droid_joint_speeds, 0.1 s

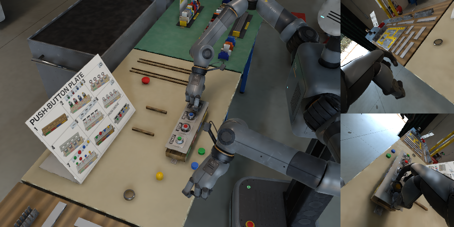R joints 103 67 -115 107 -42 29 128, 489 -36 66, 1 2 -100, 24 97 2, 22, tips 16 20 108, 26 72 110, 6 45 63, -14 43 57. L joints 123 121 -117 123 -114 84 -102, 440 427 151, 0 1 -100, -58 -82 -1, 29, tips 17 -15 108, 27 -77 109, 6 -44 75, -13 -40 67. Torso joints 616. Base. Camera 455 949 991, 10 -70 -71, -99 -14 0

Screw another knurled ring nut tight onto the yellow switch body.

[-0.51, -0.57, 0.62, -0.93, 0.41, 1.64, -2.05, 0.74, 0.000, -0.023, -0.007, 0.000, 0.000, 0.000, 0.000, 0.000, 0.000, 0.000, 0.000, 0.000, 0.00, -0.01, -0.01, -0.01, 0.00, -0.01, 0.00, 0.70, 0.000, 0.000, 0.000, 0.000, 0.000, 0.000, 0.000, 0.000, 0.000, 0.000, 0.000, 0.000, 0.000, 0.000, 0.000, 0.00]
